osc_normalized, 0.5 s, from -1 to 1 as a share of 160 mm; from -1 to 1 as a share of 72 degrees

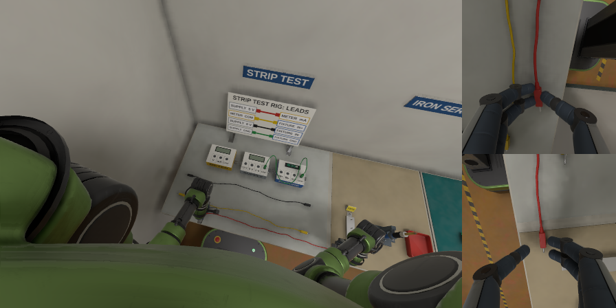R 222 -461 45, 3 -1 -100, 100 0 3, 28, tips 0 -23 146, 12 22 146, -12 22 146. L 230 194 37, 3 0 -100, -100 0 -3, 6, tips 0 10 143, 12 -15 145, -12 -11 146. Base. Camera 92 16 1034, 44 12 -89, 26 -97 0

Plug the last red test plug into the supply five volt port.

[0.034, 0.017, -0.140, -0.023, 0.016, 0.002, 0.56, 0.000, 0.000, 0.000, 0.000, 0.000, 0.000, 0.000, 0.000, 0.000, 0.000, 0.000, 0.000, 0.000, 0.000, 0.000, 1.00, 0.000, 0.002, 0.007, 0.000, 0.000, 0.000, 0.000, 0.000, 0.000, 0.000, 0.000, 0.000]
